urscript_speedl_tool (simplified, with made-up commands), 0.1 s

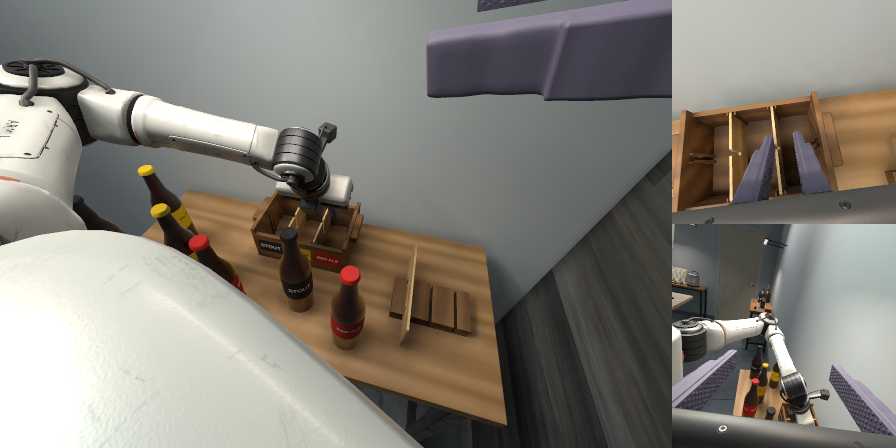R 82 31 190, -86 22 46, 45 -9 89, 128. L -19 437 452, 13 87 47, 96 0 -26, 26. Base. Camera 1363, 0 73 69, 100 0 0

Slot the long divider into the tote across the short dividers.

right: speedl(in_tool([0.000, 0.000, 0.000, 0.00, 0.00, 0.00]), a=5)
right: rq_move(0)
left: speedl(in_tool([-0.071, 0.200, -0.075, 0.00, 0.03, -0.02]), a=5)
left: rq_move(203)
set_base([0.000, 0.000, 0.00])
